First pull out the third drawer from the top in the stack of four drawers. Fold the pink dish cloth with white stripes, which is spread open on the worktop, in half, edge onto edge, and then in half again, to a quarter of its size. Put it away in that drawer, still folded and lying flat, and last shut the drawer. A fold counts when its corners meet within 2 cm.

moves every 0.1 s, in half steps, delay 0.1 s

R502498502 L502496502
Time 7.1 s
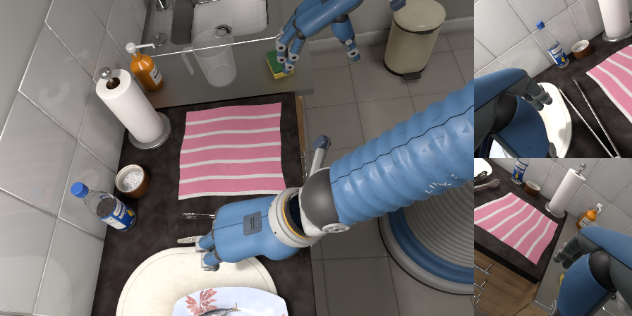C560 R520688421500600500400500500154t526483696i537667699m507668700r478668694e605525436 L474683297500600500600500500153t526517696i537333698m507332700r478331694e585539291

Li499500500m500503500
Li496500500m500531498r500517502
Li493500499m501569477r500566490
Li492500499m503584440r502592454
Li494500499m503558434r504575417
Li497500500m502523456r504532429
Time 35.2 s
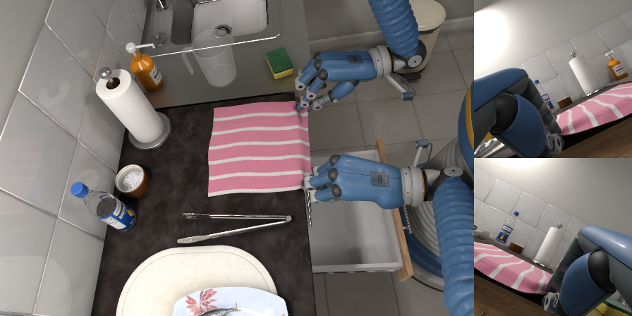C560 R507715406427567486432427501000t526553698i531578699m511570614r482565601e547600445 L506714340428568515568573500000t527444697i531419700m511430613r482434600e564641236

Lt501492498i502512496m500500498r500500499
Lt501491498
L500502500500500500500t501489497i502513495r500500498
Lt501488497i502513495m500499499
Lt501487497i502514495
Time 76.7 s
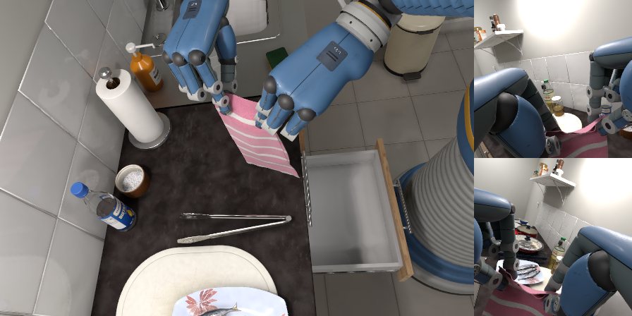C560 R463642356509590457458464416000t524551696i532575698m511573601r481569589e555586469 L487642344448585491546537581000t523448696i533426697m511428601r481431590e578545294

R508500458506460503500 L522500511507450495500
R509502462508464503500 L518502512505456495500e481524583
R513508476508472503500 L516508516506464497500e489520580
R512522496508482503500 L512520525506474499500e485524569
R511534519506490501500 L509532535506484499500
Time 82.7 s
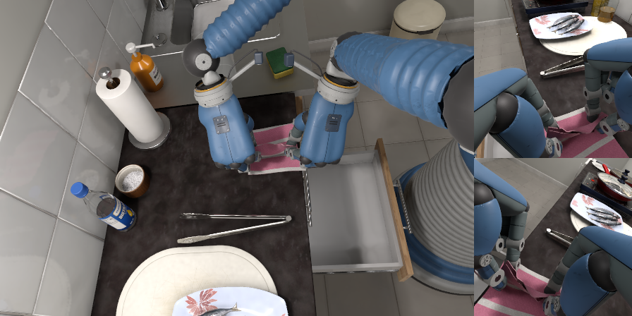C560 R470707360513598514505513401000t524548697i532573697m511573600r481569589e546611432 L496708362458587524502474597000t523451697i533428697m511428601r481431589e554579298

hold
R506498501 L503496495
R508498501 L505496491
L505496491
R508498501
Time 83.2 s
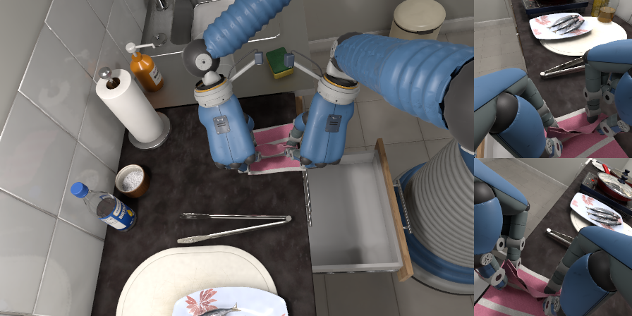C560 R470708360513598514505513401000t524548697i532573697m511573600r481569589e546611432 L496708361457587524502474597000t523451697i533428697m511428601r481431589e554579297

hold
hold
hold
hold
hold
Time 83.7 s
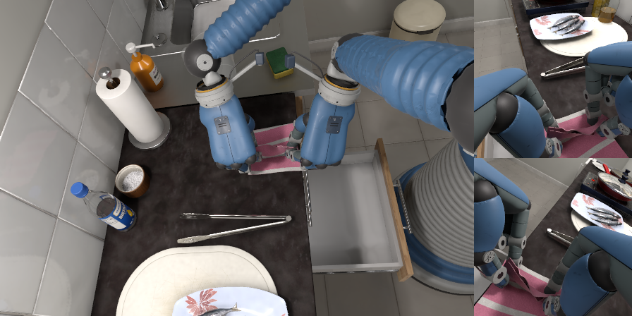C560 R471708360513598514505513401000t524548697i532573697m511573600r481569589e546611432 L496708360458587524502474597000t523451697i533428697m511428601r481431589e554579297

hold
R506496501
hold
hold
Rt504510498i501496499m500499502r501500502 Lt505490498i501503499m500500501r500501502
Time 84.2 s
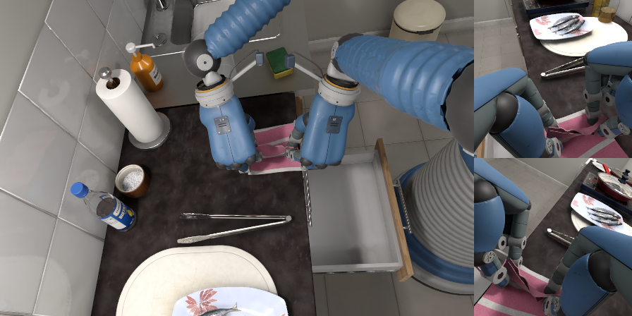C560 R471708360513598514505513401000t524548697i532573697m511573600r481569589e546611432 L496708360458587524502474597000t523451697i533428697m511428601r481431589e554579297

Rt503507499i498512503m500498508r501498508 Lt504493499i498488503m500501508r500502507
Rt503504500i497521503m500500512r500500511 Lt504497501i498487502m500502514r500502508
Rt502502501i496524504m500499516r500497513 Lt504499501i496476504m499499512r501504512
Ri497521502r500497510 Li497476502m499500510r501502511
Ri499509500 Li498486501
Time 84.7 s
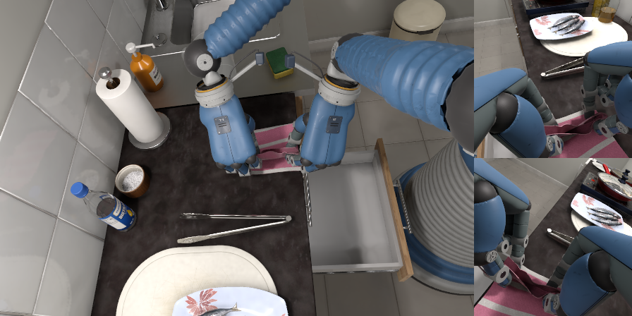C560 R471708360513598514505513401005t526552697i529595701m511570617r481566603e546611432 L496708360458587524502474597003t526448697i530409700m511429615r482436602e554579297

Li500496499
Ri500499499 Li500501499
hold
hold
hold
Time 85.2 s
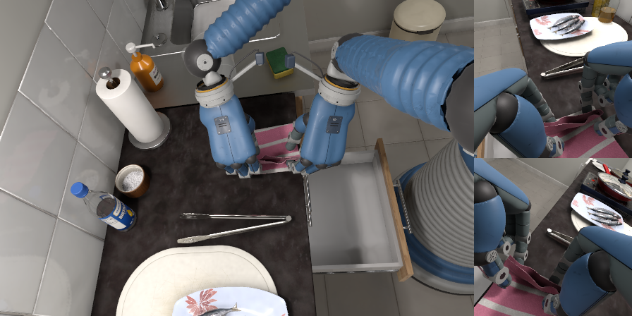C560 R471708360513598514505513401008t526551698i529599700m511570620r482564607e546611432 L496708360458587524502474597007t527449698i529401700m510430620r482435607e554579297

hold
R507496481498498502500 L505496477
R508494458497498505500 L506494457498500502500
R510490440497500506500 L505492439496500503500
R508484442497504506500 L507484436494504501500
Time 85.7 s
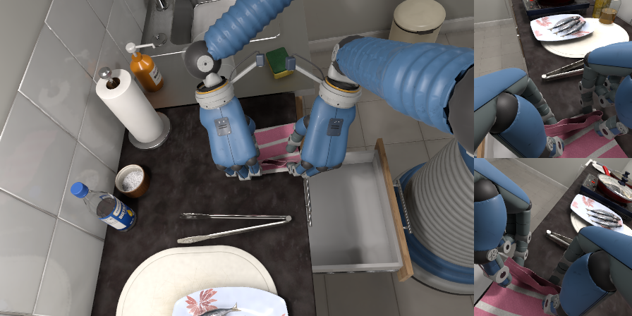C560 R471708355512599512506512401008t526551698i529599700m511570620r482564607e546611429 L496708356457587524502474597007t527449698i529401700m510430620r482435607e555577293

R505462467491516507500e501482522 L505462447488514502500
R505442493485528508500 L503440461484526500500
R507434523480540505500 L503436481480536501500
R510442543477548497500 L501444496476542501500
R512462555478552489500 L501464504476546503500
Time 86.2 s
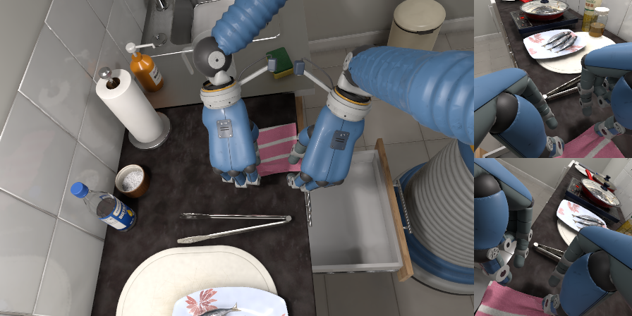C560 R471699350509600504487505401008t526551698i529599700m511570620r482564607e548596445 L497699346460589523520484597007t527449698i529401700m510430620r482435607e561567286

R513476561478554487500 L499478508478548505500
R515486565480552487500 L500484512478550505500
R519486564478552489500 L498484514481550507500
R523488563481552493500 L498486514481550509500
R529488561482552499500 L498488514483550510500
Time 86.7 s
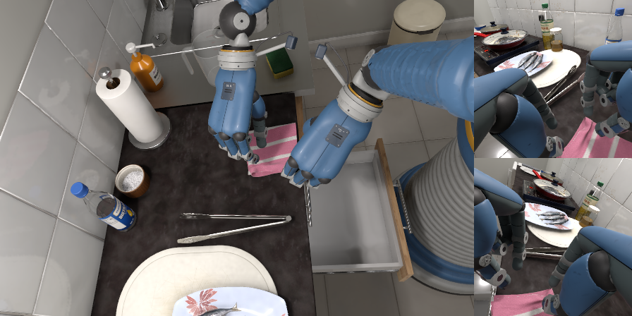C560 R474694362514597482447492415008t526551698i529599700m511570620r482564607e555585470 L496695348466591522556501583007t527449698i529401700m510430620r482435607e565562285

R532496556486550500500 L498494512486550512500
R536502552486550502500 L497502510490550512500e499510468
R537510545488550502500 L495508511491550511500e494518458
R540516541490550503500 L493512511491550511500e493524452
R542518539493550505500 L491514511494550513500e491528451
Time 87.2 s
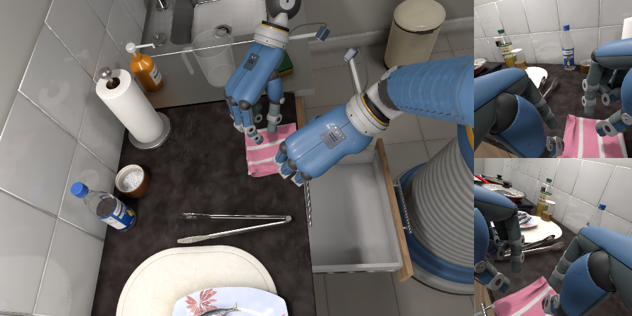C560 R481695374501594466418481446008t526551698i529599700m511570620r482564607e565573481 L495695352468591526583514553007t527449698i529401700m510430620r482435607e566561279

R543518536495550507500 L493516511496552513500e492534443
R545518534495550507500 L494516513498552512500e491542435
R547518530497552508500 L492516515498552514500
R542520526499548508500 L492514515500548512500
R537518519503540506500 L492512513502542512500
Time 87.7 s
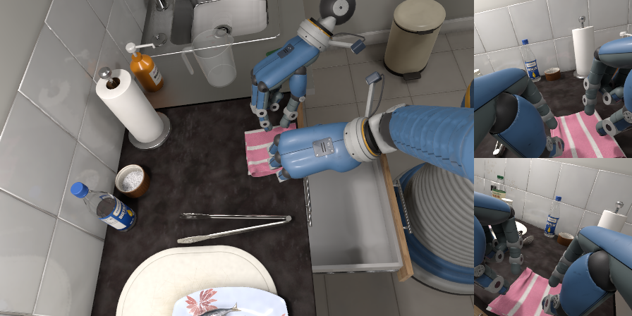C560 R489698382478590463405472486008t526551698i529599700m511570620r482564607e568565473 L493699356472590534596525515007t527449698i529401700m510430620r482435607e565568265

R526514512502526502500 L495508507501528508500
R515506504504512499500
R504502499 L500498502502504502500
hold
hold
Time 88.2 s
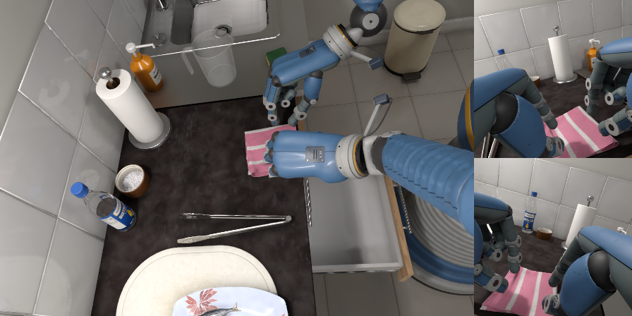C560 R493700385470590468405469501008t526551698i529599700m511570620r482564607e566563466 L492701357474589539596529498007t527449698i529401700m510430620r482435607e565573259

hold
hold
hold
hold
R502498498
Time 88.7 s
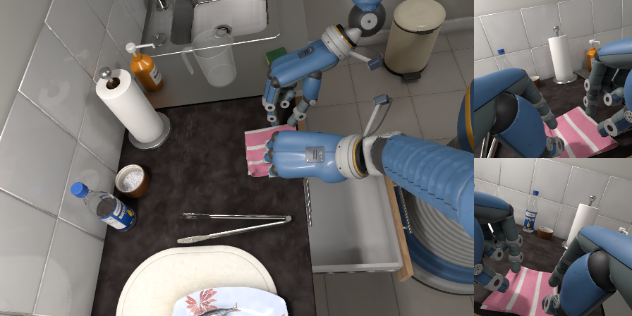C560 R493701384471590468405470500008t526551698i529599700m511570620r482564607e566563466 L492701357474588539596529499007t527449698i529401700m510430620r482435607e565573259

hold
hold
hold
R502496502 Lt497517500i503506500
Lt496524501
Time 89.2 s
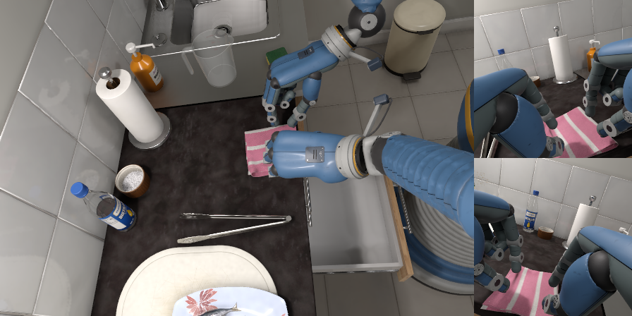C560 R492701384471590468405470500008t526551698i529599700m511570620r482564607e566563466 L492701358474588539596529499008t527450698i529402700m510430620r482435607e565573259

Lt496525501i503507500
Lt497522500i503504500
hold
Lt499508499i503501500
hold
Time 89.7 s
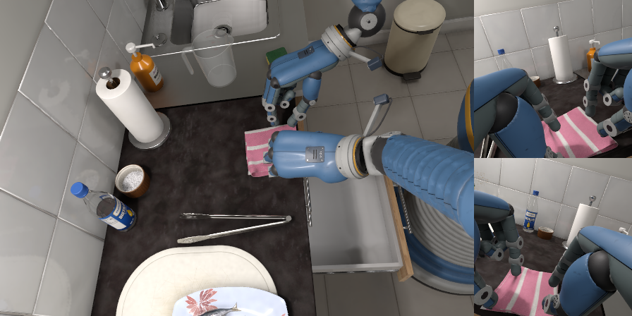C560 R492701384471590468405470500008t526551698i529599700m511570620r482564607e566563466 L492701358474588539596529499038t521484698i534410700m510430620r482435607e565573259

Li502500500
hold
hold
hold
Rt498482500i503493499
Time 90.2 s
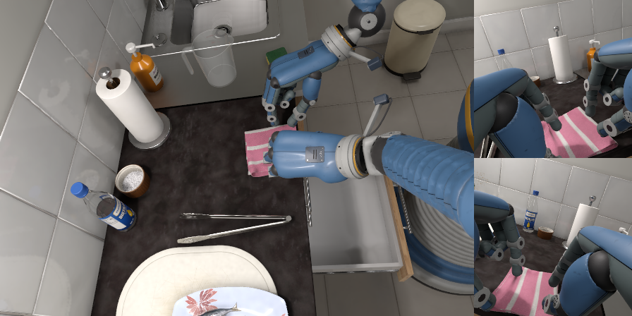C560 R492701384471590468405470500008t526551698i529599700m511570620r482564607e566563466 L492701358474588539596529499040t521486698i537410700m510430620r482435607e565573259

Rt497477501
Rt497476501i503493500
Rt497478499i503496500
hold
Rt499491499i503499500
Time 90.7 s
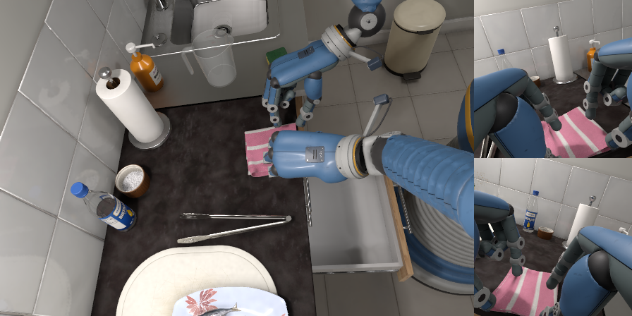C560 R492701384471590468405470500035t522519698i533590700m511570620r482564607e566563466 L492701358474588539596529499040t521486698i537410700m510430620r482435607e565573259

Rt500498500
Ri502500500
hold
Ri501500500
hold
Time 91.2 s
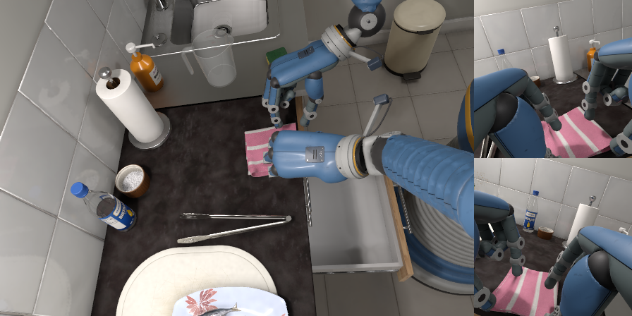C560 R492701384471590468405470500040t521515698i536590700m511570620r482564607e566563466 L492701358474588539596529499040t521486698i537410700m510430620r482435607e565573259

hold
R506518501496500499500 L508518497
R511538505493498495500 L513538494
R513556506493498493500 L515554492498498500500
R509554507493498493500 L513554494
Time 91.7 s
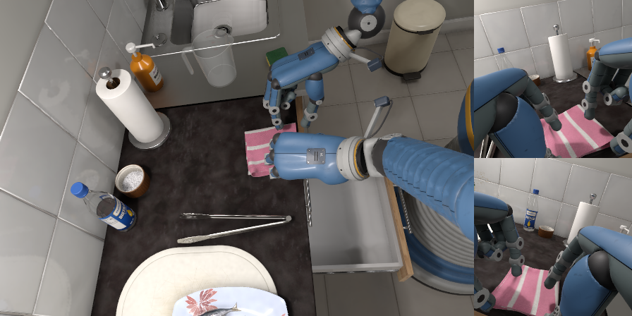C560 R494705384473590466404472500040t521515698i537590700m511570620r482564607e564568469 L493705357474588539596529499040t521486698i537410700m510430620r482435607e562577259

R507542505493500495500 L509542495
R501528504495500497500 L504528497
R494516503 L495518497
R492512501 L492512499
R494508499 L494508499
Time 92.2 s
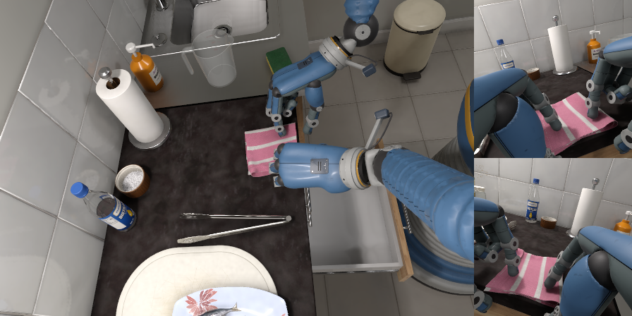C560 R493713385476590462403475501039t521515698i537589700m511570620r482564607e561575472 L493713356473589538596529499040t521486698i537410700m510430620r482435607e559583259

R498506500 L498504500498500500500
hold
L500504500
hold
Rt505512500i495502501 Lt505488500i495499500
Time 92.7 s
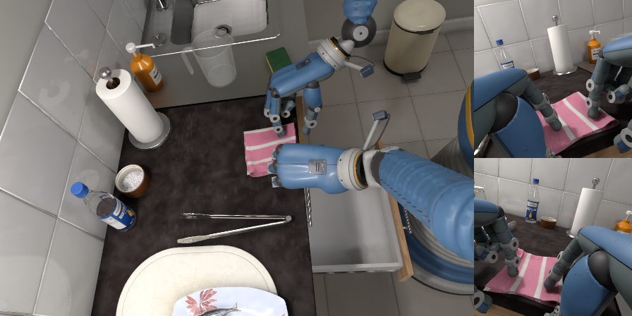C560 R493713385476589462403474501039t521515698i537588699m511570620r482564607e560576472 L493713356473588538595530499039t521486698i537411700m510430620r482435607e559583260

R506504499500500502500t505513500i493500501 L506504499500500500500t505487500i493501500
R512504498501500504500t504513500i494499501 L510504501500500502500t504487500
R516508502501502506500t502505500i498497500 L514508498499498506500t502494500i497498500
R518508501503502506500t502509500i500496499m500500499r500500499 L518510497499498508500t502483498i501511496m500500498r500500498
R522510501503500508500t502521497i502483494m500500496r500501496 L522510499499498508500t503472496i504524491m501501495r500500495
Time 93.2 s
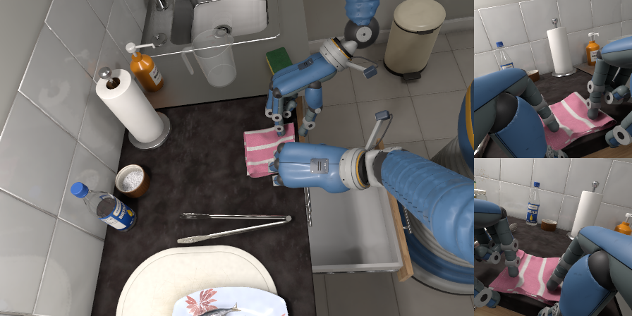C560 R494713384472588462404471501027t526527698i531589701m511570620r482564607e560578472 L494713357470587538594533499028t526474698i530408700m510430619r482435607e558585259

R524510501503500508500t502532494i504471488m500499495r500500495 L522508499499500508500t503465493i505532487m501501495e490528499
R524510501501500508500t503534492i506468486m500499495r500500495 L522510501499500508500t503468493i504526489m500500495r500500495e488530502
R520512499501500508500t502529493i504478491m500500495r500500495 L518512501499500508500t502472494i502516494m500500495r500500495e486534504
R516512498501500510500t502522495i503486495m500500495r500500495 L516514502499500510500t502476494i502512496m500500495r499500495e485536506
R522514497501500510500t501520496i502488496m500500495r500501496 L519514503498500512500t502475494i500514495m500500495r499499496e483540508
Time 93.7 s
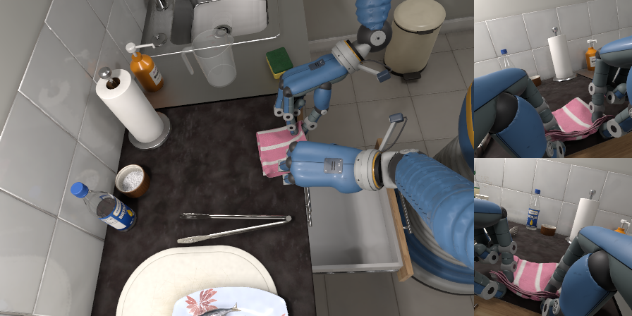C560 R498713384466586462407463501000t527544697i533569695m511570612r481565599e558581471 L498713357463585538592540499000t527456696i537431693m511430611r482435598e557590259

R526516498500500512500t502518496i502491496m500500495r500501496 L523516503498500514500t503473493i500517493m500500495r500499496e482546513
R528518498500500514500t502519496i502491496m500501496r500501497 L524518499498500516500t503476494i501516493m500500495r500499496
R528520498501500518500t503520495i502488495r500502498 L528522498499500518500t504476494i502516493m500499496r500499497
R530520498501500520500t503520495 L530524498499500522500t505475493i503517492m500498497r500498498
R532522498501500524500t503519495i502483493 L532526499500500526500t505474493i503519491
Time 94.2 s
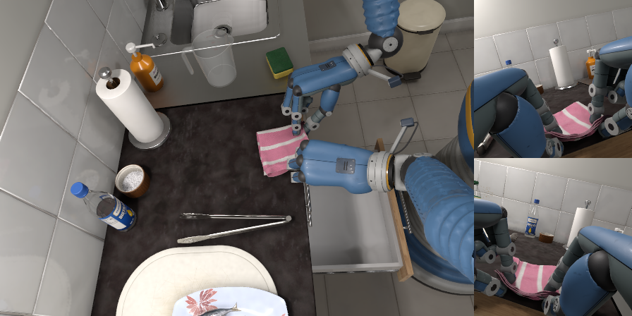C560 R501713384455581462412452502000t525549697i532575698m511571606r481567594e554589469 L501713357451579538585553499000t524452697i533428697m511429603r481433592e553599261

R530526500502498528500t504520495i503482492 L530530500498500531500t506473492i504521490
R530528500502498532500m500500499r500500499 L528532500497500537500t506472492r500499499
R524526501503500534500t504521494i503481491 L528534500498500541500t506472492i504523489
R516520498501500524500t503521494i500480491 L522530501498500531500t506472491i504525488m500500499
Rm500501499 Lt506472491
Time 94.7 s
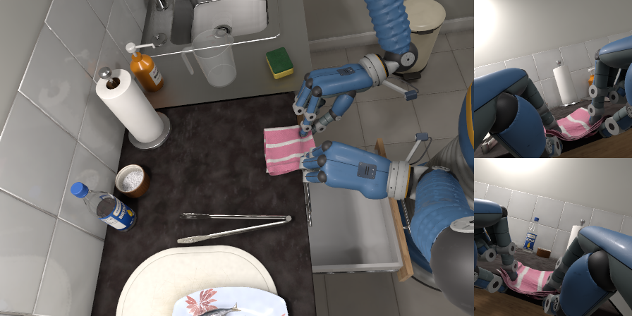C560 R506716384438569463426433500000t524551696i532575698m511571605r481568593e548607462 L506715357432562538567574500000t523449697i533425698m511428602r481431591e548618269

R502496498t505522493i504479490 L502510500i504525488
R504492499t505524493i504479490r500501499 L500494502r500500499
R504490499i504478490m500500499 L502490500t506475492i504522489
R502492500t505524493i504476489 L502490500t506476493i504521490m500499499
Rt505520494i504481491m500500498r500500498 Lt505482495i503515493m500499498r500499498
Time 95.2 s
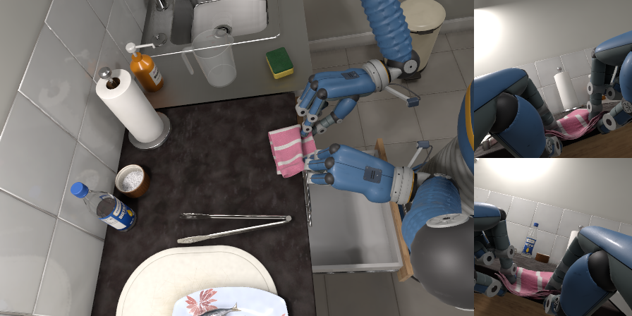C560 R506716384435567463428431500000t524551697i532575698m511572604r481569592e547607462 L506716357429560538564576499000t523449697i532425698m511428601r481431590e548620270

Rt504514497i502487495m500501497r500501497 Lt505489497i502509496m500499498
Rt504510498i502491496 Lt504490498m500500499r500499500
Lm500500501r500500501
Li501509497
Rr500500501
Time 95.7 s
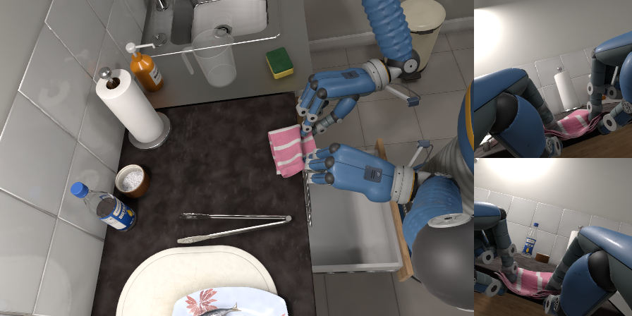C560 R506716384436567463428431500000t524550697i532576698m511573600r481570589e548607462 L507716357430560538565576499000t523449697i533425698m511427600r481430589e548620270

hold
Lm500501500
R502494500 L502494500
R504474499 L502474500499500496500i501508497r500501501
R506450499502500498500e513454518 L504450501499500492500
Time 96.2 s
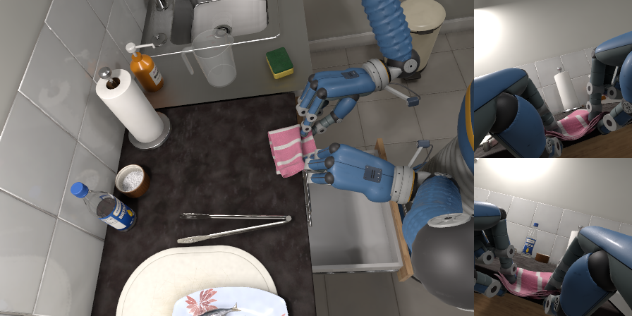C560 R506715384436567463428431500000t524550697i532576698m511573600r481570590e548606462 L506716357430560538565576499000t523451697i533426697m511428601r481430589e548619269

R512430498501500496500t504511497i502488495m500500501 L510428501498502488500t504486497i501510496
R520422495501500494500 L520420497498502486500t504487497i501509496
R529412492501500494500 L529410492498502488500t505485496i502511495e532402455
R537406487501498494500t504514496i502485494 L537406489500500488500t505481495i502514494
R546412481501498494500t504518495i502482492 L542412484501500490500t505484496i502510496
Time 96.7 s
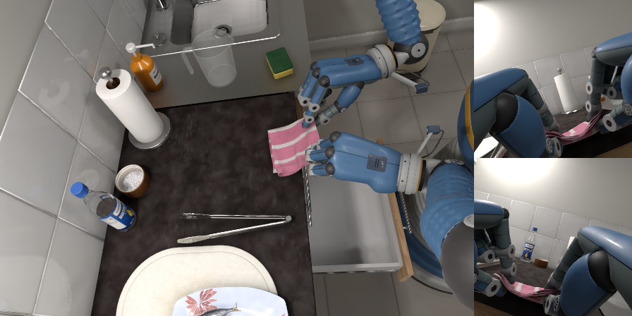C560 R510700383438570464425434500000t524551696i533576698m511573601r481570590e553589466 L510700356436567538571570498000t523452697i533428697m511428601r481431590e553598262

R548434479501500496500t504521494i502479491 L546432481499500492500t505480495i502512495
R549494473t505524493i503477489 L547492477499502494500t505477493i503515493
R542556470t506527491i505474487 L543554474t506474492i504519491
R532608471501500504500t505528491 L533608473t506471491i504521490
R523630477501500506500 L521632479501500504500t506469491i504523489
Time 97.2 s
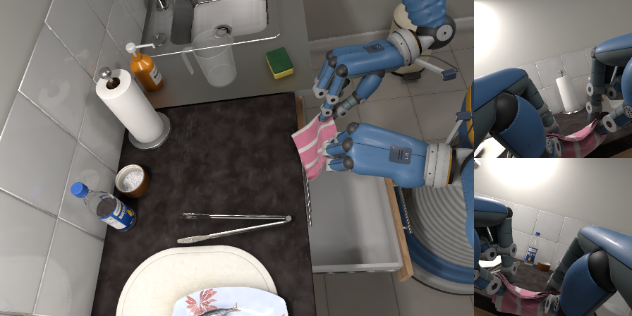C560 R520696377440572465423436499000t524551696i532575698m511573601r481570590e551591459 L520696351440571537575566497000t523451697i532427697m511428601r481431590e555597257

R516642482501500506500 L514642484i505524488e465646523
R512644486499500506500 L510646488499500504500t506471491
R509646489499500506500t505521494i504479491m500500499r500500499e481658454 L509646491499498504500
R507648491501500506500t504515496i502485494m500500498e496656460 L507648491499498504500
R505648491503500506500t504518495i503483492m500500499 L505646491497498505500
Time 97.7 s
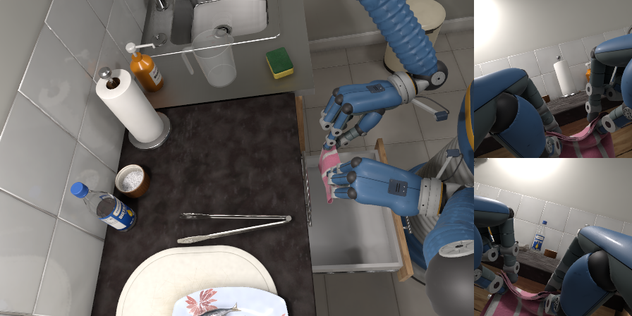C560 R522728373436568465427432499000t524550697i532575698m511573601r481570590e544628445 L522728348437568538573569498000t523449697i532425698m511428601r481431590e549631264

R503644494503502506500t505522493i504481491 L503644492497498505500
R501638494503502508500t505525492i504477489 L501636494497496506500
R499630494501504510500t506527492i505474488m500500501r500500501 L499630494497496508500
R495622497501504510500 L497622496497494510500
R496620499501506510500 L495618497495494511500
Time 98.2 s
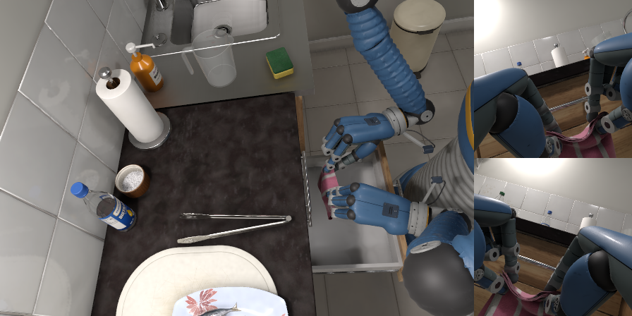C560 R522760371431563466433426500000t524550697i532575698m511573601r481570590e550660437 L521760346432564536568573499000t523449697i532425698m511428601r481431590e553660272

R494618499503506510500 L494618499496494513500
R494618499503506510500 L492616499495494511500e547612532
R494610499503504504500 L494608499497496505500
R496600503503502495500 L497598496497496494500
R502584502502500486500 L504582497498498484500
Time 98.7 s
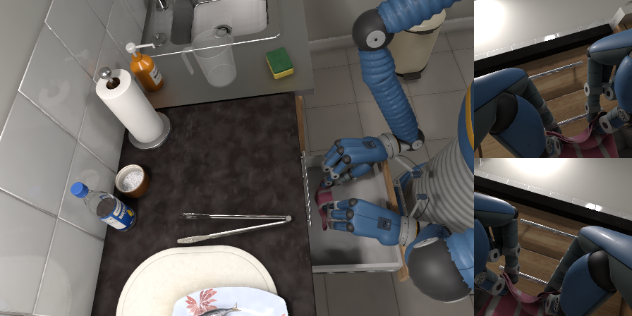C560 R520786370425558468439421502000t524550697i532574698m511573601r481570590e562684432 L519787345425558533561579500000t523449697i532425698m511428601r481431590e563685279

R510574503503500475500 L512572498497498476500
R519564503502500471500 L520562499496500472500
R525556503502500469500 L528556500496500470500
R535546501501500467500 L534548499498500468500
R539540503501500465500 L540540500497502466500
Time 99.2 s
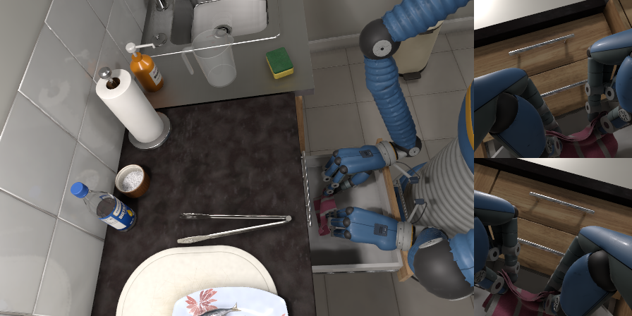C560 R524803370436570468426432501000t524550697i532574698m511573601r481570590e563687433 L524804345436570532574567499000t523449697i532426698m511428601r481431590e565687279

R543536502501498464500 L542536500497502464500
R541536502501496465500e483476525 L542534500497502466500
R540534500499496468500 L538532501499502468500
R535528501500498470500 L536530501498502470500
R525516503499498480500 L524518501499502480500
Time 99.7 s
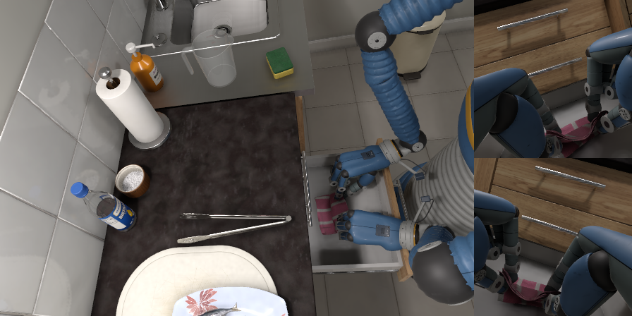C560 R534813370456584468411453500000t524550697i532574698m511573601r481570590e560683437 L534813345456584532588547498000t523449697i532426698m511428601r481431590e562683277

R512506502 L512506500499502490500
hold
Rt505522494i504480491m500500499r500500499 Lt506477493i504520491r500499499
Rt504516496i502486494m500500498r500501498 Lt505484495i502514494m500499498r500499498
Rt504510498i502491497 Lt505489498i502508497
